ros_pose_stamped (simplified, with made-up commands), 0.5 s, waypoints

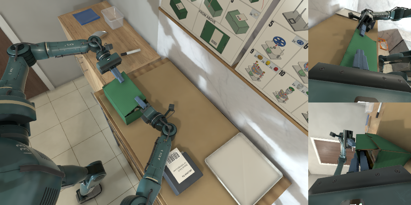R 498 221 115, -25 97 -5, 37 4 -93, 6. L 460 341 139, 27 -87 -41, -96 -30 0, 0. Base. Camera 365 -212 815, 23 47 -85, 91 -41 2
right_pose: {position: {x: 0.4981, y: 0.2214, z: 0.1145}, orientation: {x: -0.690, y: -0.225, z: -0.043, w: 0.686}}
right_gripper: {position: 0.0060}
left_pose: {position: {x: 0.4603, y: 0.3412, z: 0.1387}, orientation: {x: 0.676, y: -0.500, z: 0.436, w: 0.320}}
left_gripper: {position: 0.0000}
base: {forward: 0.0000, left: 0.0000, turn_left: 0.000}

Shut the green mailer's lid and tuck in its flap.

right_pose: {position: {x: 0.4980, y: 0.2229, z: 0.1154}, orientation: {x: -0.770, y: -0.217, z: -0.060, w: 0.597}}
right_gripper: {position: 0.0419}
left_pose: {position: {x: 0.4546, y: 0.3403, z: 0.1218}, orientation: {x: 0.702, y: -0.492, z: 0.425, w: 0.292}}
base: {forward: -0.0001, left: 0.0000, turn_left: -0.001}
